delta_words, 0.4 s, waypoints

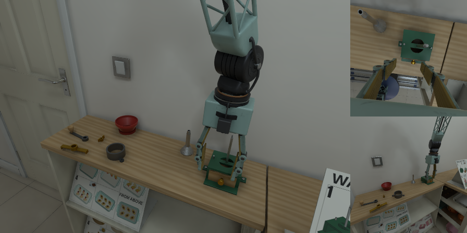R 156 450 485, 0 100 1, 93 0 -38, 91. Camera 1395, 2 49 87, 100 -5 0

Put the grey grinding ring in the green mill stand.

R left 147 up 13 away 58 ccw 5 close 1
